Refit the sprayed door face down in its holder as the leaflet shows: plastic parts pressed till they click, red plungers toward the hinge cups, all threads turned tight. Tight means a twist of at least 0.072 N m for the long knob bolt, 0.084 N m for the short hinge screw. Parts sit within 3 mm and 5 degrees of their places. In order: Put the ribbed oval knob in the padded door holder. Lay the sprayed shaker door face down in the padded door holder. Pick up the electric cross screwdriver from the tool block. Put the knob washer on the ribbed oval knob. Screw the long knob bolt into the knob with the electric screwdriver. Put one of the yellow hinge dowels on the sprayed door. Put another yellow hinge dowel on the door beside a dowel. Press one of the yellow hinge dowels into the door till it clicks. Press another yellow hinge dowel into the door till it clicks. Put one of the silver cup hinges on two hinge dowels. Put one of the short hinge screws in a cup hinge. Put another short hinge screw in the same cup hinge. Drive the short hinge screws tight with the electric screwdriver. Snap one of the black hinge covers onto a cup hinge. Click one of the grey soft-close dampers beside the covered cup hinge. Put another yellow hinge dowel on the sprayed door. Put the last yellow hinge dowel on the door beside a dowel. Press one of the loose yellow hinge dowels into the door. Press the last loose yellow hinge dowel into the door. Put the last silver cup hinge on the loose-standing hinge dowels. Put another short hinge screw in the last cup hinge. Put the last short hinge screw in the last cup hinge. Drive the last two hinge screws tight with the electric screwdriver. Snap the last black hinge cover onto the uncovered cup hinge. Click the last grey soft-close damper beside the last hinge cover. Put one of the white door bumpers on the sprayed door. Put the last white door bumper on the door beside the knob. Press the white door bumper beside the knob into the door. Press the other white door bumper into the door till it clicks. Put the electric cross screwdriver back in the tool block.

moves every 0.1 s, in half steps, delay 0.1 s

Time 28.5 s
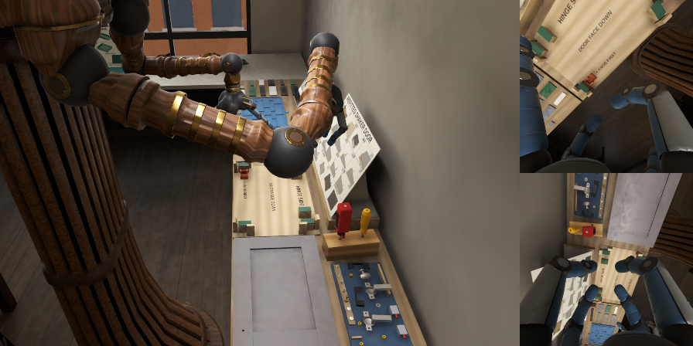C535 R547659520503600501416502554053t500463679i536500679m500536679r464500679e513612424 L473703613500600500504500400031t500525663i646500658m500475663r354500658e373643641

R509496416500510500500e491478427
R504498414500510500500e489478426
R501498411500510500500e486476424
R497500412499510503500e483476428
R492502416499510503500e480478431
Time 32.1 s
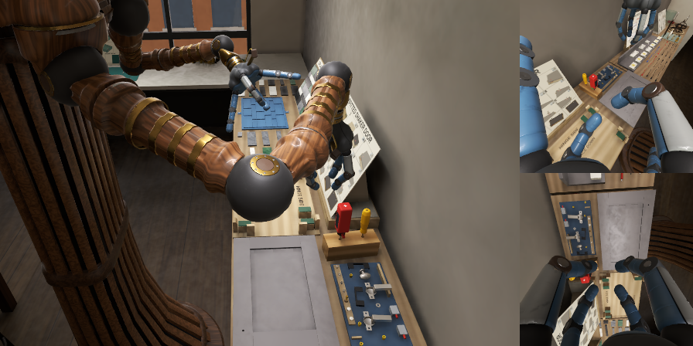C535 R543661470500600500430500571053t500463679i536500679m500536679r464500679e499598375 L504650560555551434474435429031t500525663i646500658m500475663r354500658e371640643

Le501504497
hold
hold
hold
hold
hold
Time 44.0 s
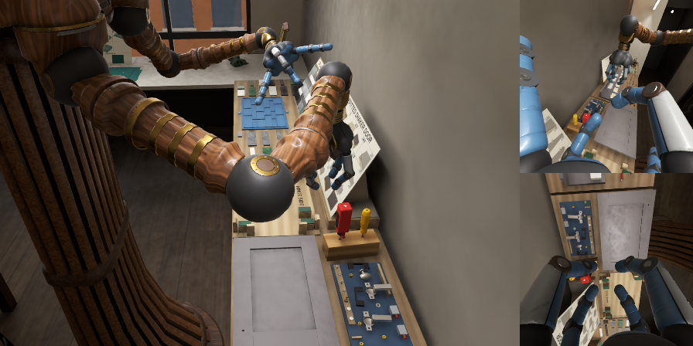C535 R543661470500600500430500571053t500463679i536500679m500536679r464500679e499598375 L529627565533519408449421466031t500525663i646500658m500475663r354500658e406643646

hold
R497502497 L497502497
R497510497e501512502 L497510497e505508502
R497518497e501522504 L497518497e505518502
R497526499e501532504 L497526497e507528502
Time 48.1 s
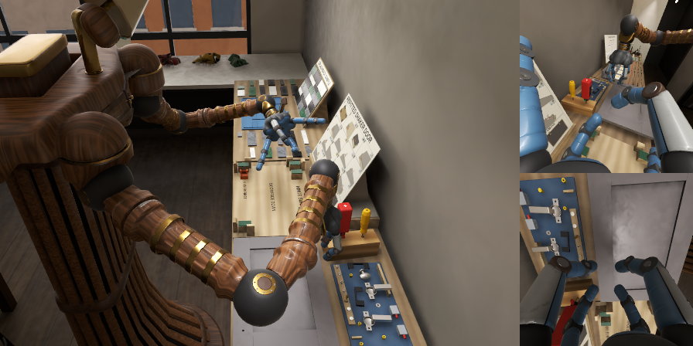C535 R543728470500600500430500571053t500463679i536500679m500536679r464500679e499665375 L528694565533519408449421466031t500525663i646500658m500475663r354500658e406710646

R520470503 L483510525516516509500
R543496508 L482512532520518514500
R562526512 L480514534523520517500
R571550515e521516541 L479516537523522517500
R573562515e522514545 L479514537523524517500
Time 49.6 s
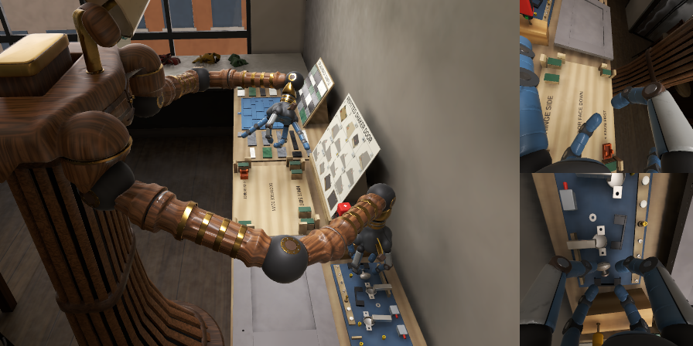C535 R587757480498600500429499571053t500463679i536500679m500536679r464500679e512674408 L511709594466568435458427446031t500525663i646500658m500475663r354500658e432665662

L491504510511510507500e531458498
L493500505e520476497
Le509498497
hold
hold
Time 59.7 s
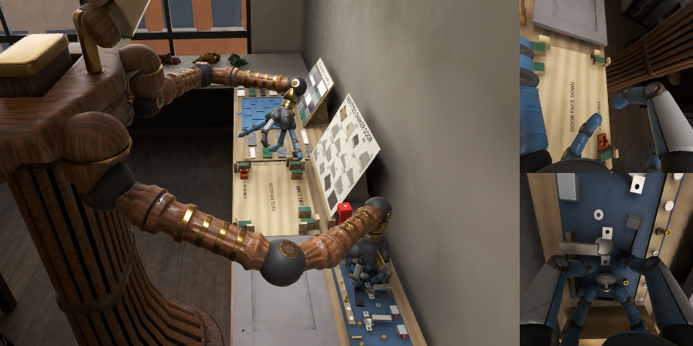C535 R587769479500600500421500562056t500462679i539500679m499538679r462500679e511678410 L507714595457571444458429443031t500525663i646500658m500475663r354500658e435661662

hold
Rt500503500i497500500m501498500r503500500
Rt500505500i495500500m501495500r505500500
R499500498t500505500i495500500r505500500
Rt500505500i495500500m500495500r505500500
Rt500505500i495500500m500495500r505500500
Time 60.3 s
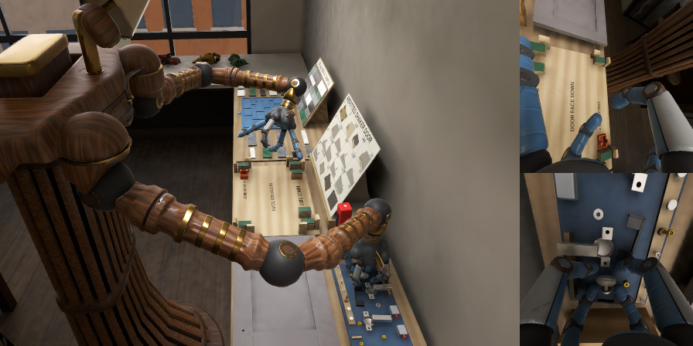C535 R587770479500600500421500562048t500467679i535500679m500534679r466500679e511679410 L507714595457571444458429443031t500525663i646500658m500475663r354500658e435661662

Rt500505500i495500500m500495500r505500500
Rt500505500i495500500m500495500r505500500
Rt500505500i495500500m500495500r505500500
Rt500505500i495500500m500495500r505500500
Rt500505500i495500500m500495500r505500500
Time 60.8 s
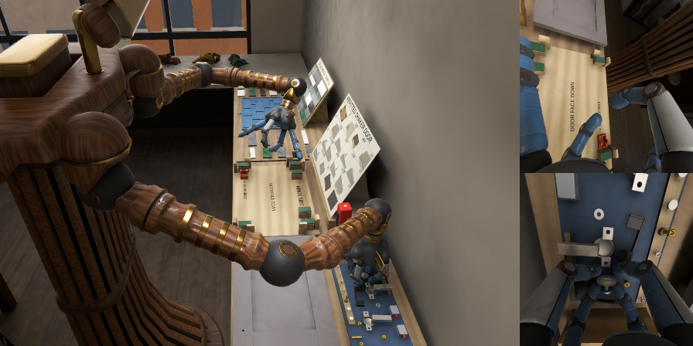C535 R588769479500600500421500562033t500475679i528500679m500527679r473500679e511679410 L507714595457571444458429443031t500525663i646500658m500475663r354500658e435661662

Rt500505500i494500500m500495500r505500500
Rt500505500i494500500m499499500r506500500
Rt500500499i494500499r501501499
Rt500502499i498500499m499497499r503500499
Rt500505498i495500497m499491496r508500496
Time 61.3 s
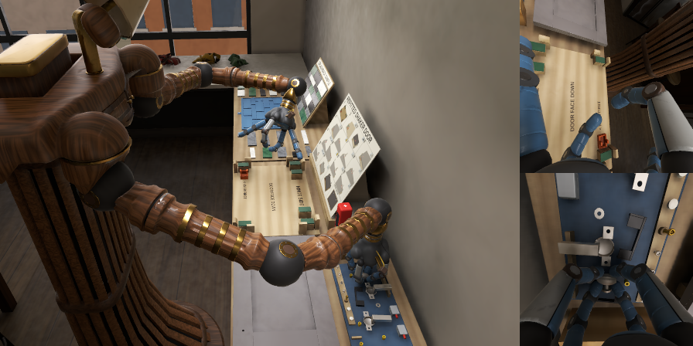C535 R588769480500600500421500562026t500480680i521500680m501525680r476500680e511679410 L507714595457571444458429443031t500525663i646500658m500475663r354500658e435661662

Rt500507497i493500496m500489495r511500495
hold
hold
R497480497 L498496494
R495460498e505478496
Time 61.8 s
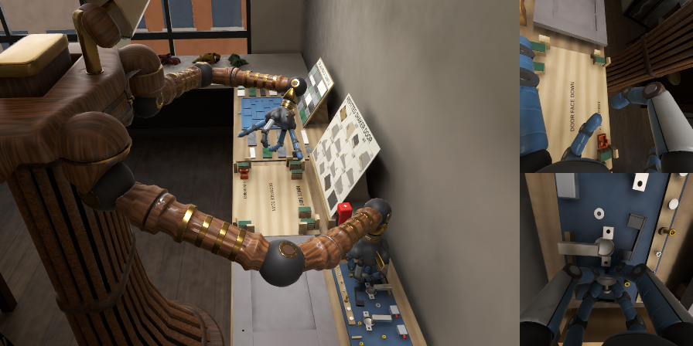C535 R587769479500600500421500562023t500481679i520500679m501524679r477500679e511679410 L507714595457571444458429443031t500525663i646500658m500475663r354500658e435661662

R489450500e506474492 L496496495
R477454502500502500500e502482487
R453466510502502499500e493496473
R429476516504504499500e485508463
R411484518504504499500e481512458
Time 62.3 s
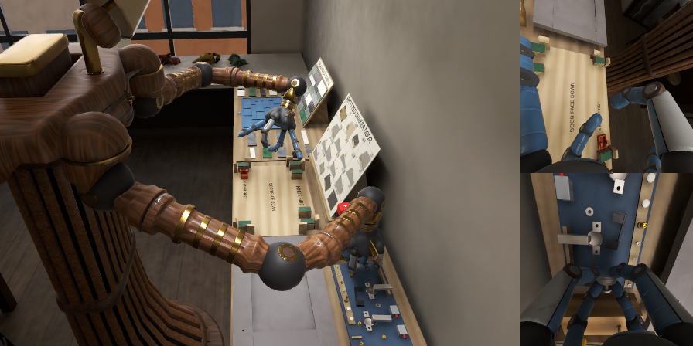C535 R580759481501600501422500563023t500481679i520500679m501524679r477500679e510675404 L507714595457571444458429443031t500525663i646500658m500475663r354500658e435661662

R404484521504504499500e480514460
R398484523506506498500e479518465
R399484527506506498500e479518471
R402484534508506497500e483520483
R406482541508508497500e486522490
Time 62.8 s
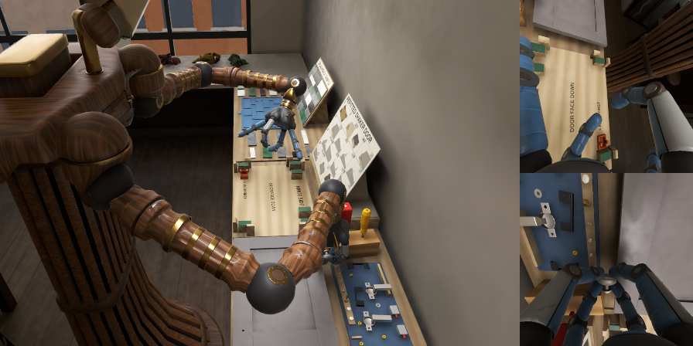C535 R554754488506600505426501567023t500481679i520500679m501524679r477500679e504678392 L507714595457571444458429443031t500525663i646500658m500475663r354500658e435661662

R410482551509512497500e490526501
R416480557513514495500e493528509
R423478565515514495500
R427478570515516495500
R430476571517516494500
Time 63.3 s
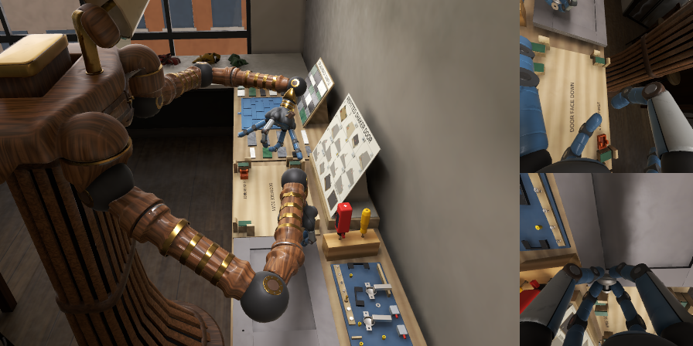C535 R532749505512598515434497575023t500481679i520500679m501524679r477500679e501685391 L507714595457571444458429443031t500525663i646500658m500475663r354500658e436661662

R430478573517516494500
R432478573517516494500i493501497m499490496
R430478573519514493500
R430476573519514493500
R430476573519516493500e499532558
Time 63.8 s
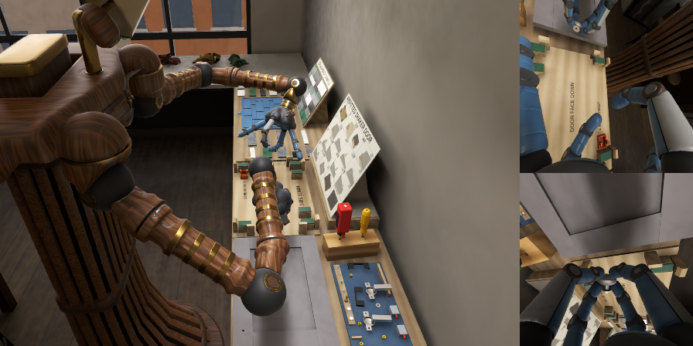C535 R514743526521594528446488583023t500481679i520500679m501524680r477500679e501695402 L507714595457571444458429443031t500525663i646500658m500475663r354500658e436661662

R430478573520516495500e498532562
R432478573520514495500
R432476571520514495500
R430476571520514495500
R430478573522514496500
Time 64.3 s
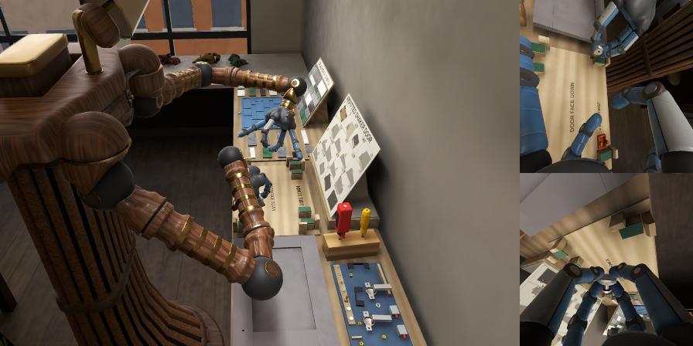C535 R495736546530587540458475587023t500481679i520500679m501524680r477500679e500705420 L507714595457571444458429443031t500525663i646500658m500475663r354500658e436661662

R433478574522514496500
R442476577522514496500
R461476582522514496500e487516577
R504476577520512497500e495502557
R543478570518510498500e501494534
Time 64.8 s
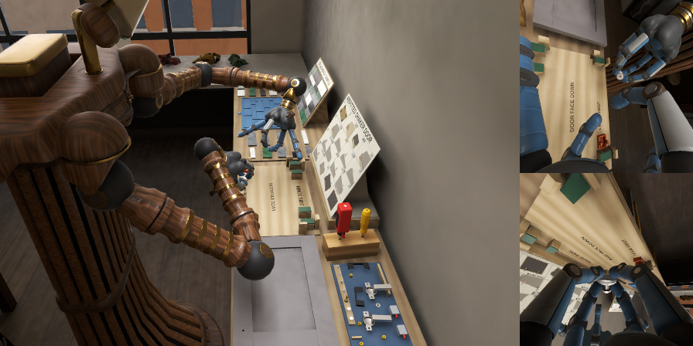C535 R482730569539577551469459586023t500481679i520500679m501524680r477500679e495712443 L507714595457571444457429443031t500525663i646500658m500475663r354500658e436661662

R563482554514508497500e507492514
R563484540512504498500e508490506
R547488526508502499500
R531490517506502498500
R515494507
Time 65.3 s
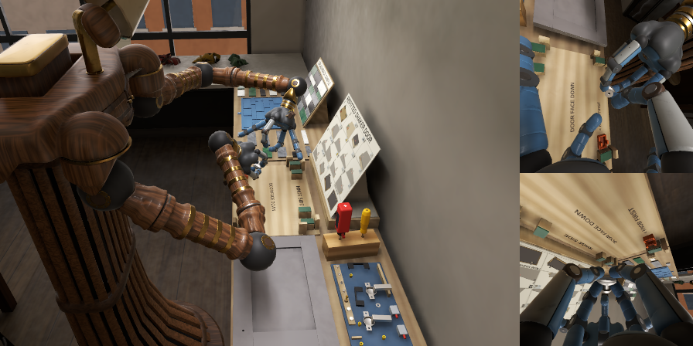C535 R496726582542572555474451583023t500481679i520500679m501524680r477500679e496710449 L507714595457571444458429443031t500525663i646500658m500475663r354500658e436661662

hold
R501498496
hold
hold
hold
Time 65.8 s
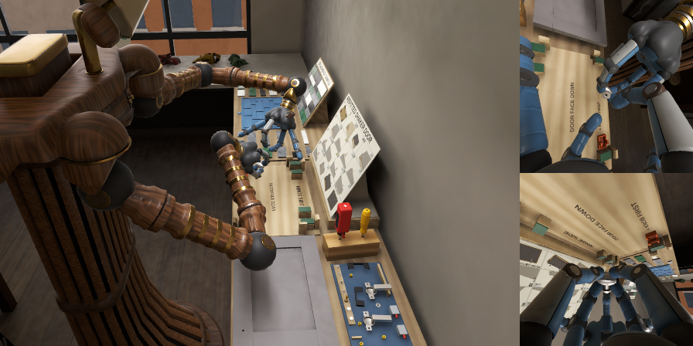C535 R498726583543571556474450583023t500481679i520500679m501524680r477500679e497710449 L507714595457571444458429443031t500525663i646500658m500475663r354500658e436661662

Rt499505498i493502496m499490495r509499496
hold
hold
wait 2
L499496496
hold
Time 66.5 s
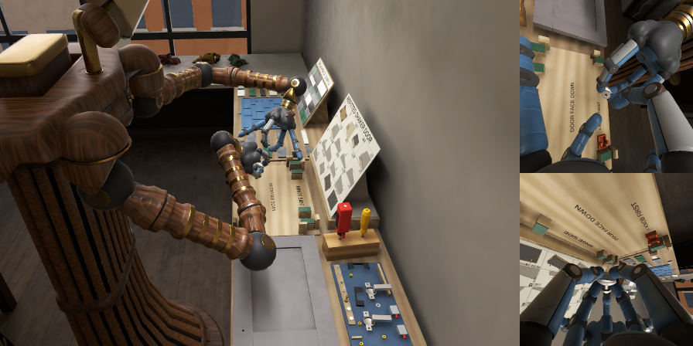C535 R498726583543571556474450583023t500481679i520501679m500523679r477499679e497710449 L507714595457571444458429443031t500525663i646500658m500475663r354500658e436661662

hold
hold
L494510489501502502500
L489520481500506506500
L485524476501508508500
L486524477503506508500
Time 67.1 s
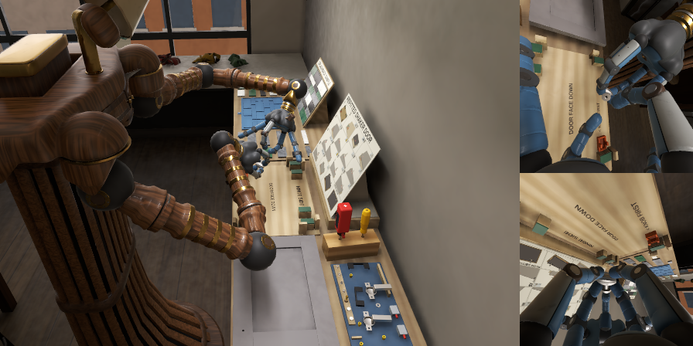C535 R498726583543571556474450583023t500481679i520501679m500523679r477499679e497710449 L506716593455570445458428444031t500525663i646500658m500475663r354500658e437662661

L487520481502504506500
Rt499506497i494501497m500490495r510500496 L488514485501502504500
L490508489501502502500
L490508491
L490508491
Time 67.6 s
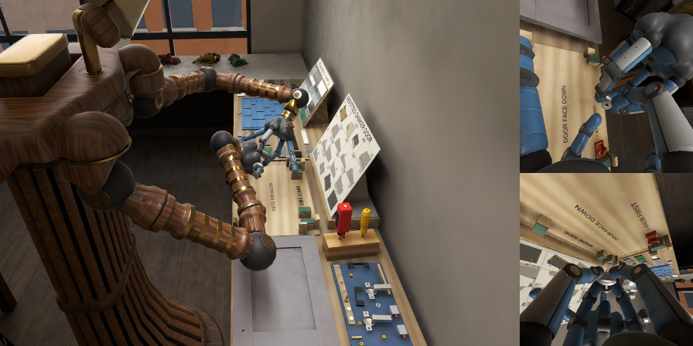C535 R498726583543571556474450583023t500481679i520500679m500523679r477499680e497710449 L503721589449568447460427445031t500525663i646500658m500475663r354500658e440665660

L492506490
L495502491
L496500495
hold
hold
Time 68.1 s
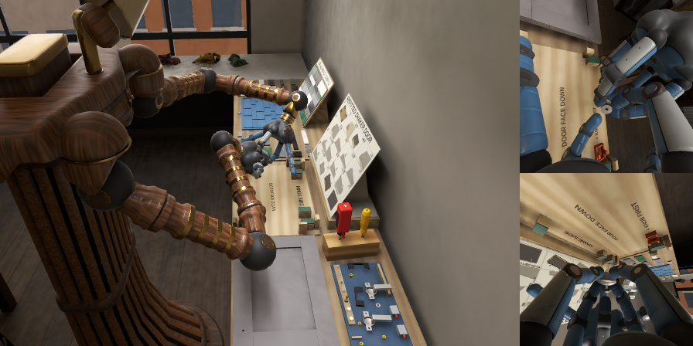C535 R498726583543571556474450583023t500481679i520500679m501523679r477499680e497710449 L501723587449568447459427445031t500525663i646500658m500475663r354500658e439666660

Lt500497500m500502500
Lt500495500m500505500
Lt500495500
Lt500495500m500505500
Lt500495500m500505500
Lt500495500m500505500
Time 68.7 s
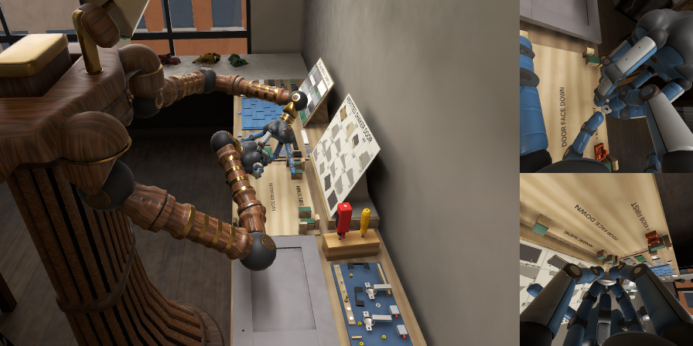C535 R498726583543571556474450583023t500481679i520500679m501523679r477499680e497710449 L501723587449568447459427445018t500518663i646500658m500480663r354500658e439666660

Lt500495500m500505500
Lt500499499m500501499
Lt500498497i498500502m500504496r501500501
Lt500496496i493500506m500507494r505500504
Lt500494496i493500506m500509494r509500508
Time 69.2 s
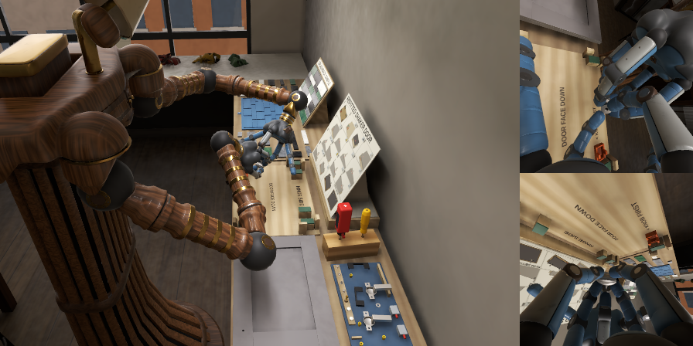C535 R498726583543571556474450583023t500481679i520500679m501523679r477499680e497710449 L501723587449568447459427445014t500516663i645500658m500482663r355500658e439666660

Li492500506
Li492500506r508500506
Li492500506r508500506
Li492500505r508500506
Rt499504498i496501498m500492496r508500496 Li492500505r507500505
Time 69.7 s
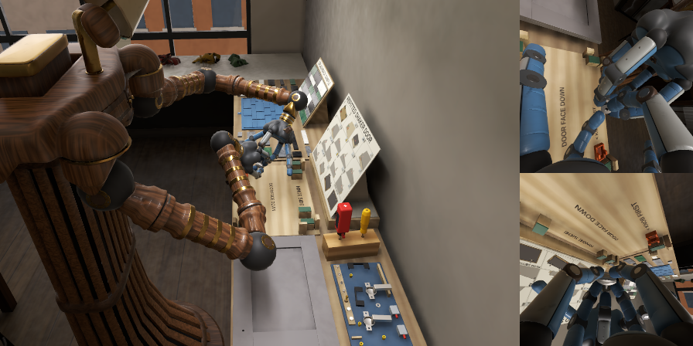C535 R498726583543571556474450583023t500481679i520500679m501523679r477499680e497710449 L501723587449568447459427445014t500516663i632500668m500482663r367500668e439666660

Rt500501499i499500499m500497499r503500499 Li492500505r503500502
Rt500499500i501500500m500501500r499500500 Li492500505
Rt500499500i501500500m500501500
Rt500498500i502500500m500502500r498500500
Rt500498500i502500500m500502500r498500500
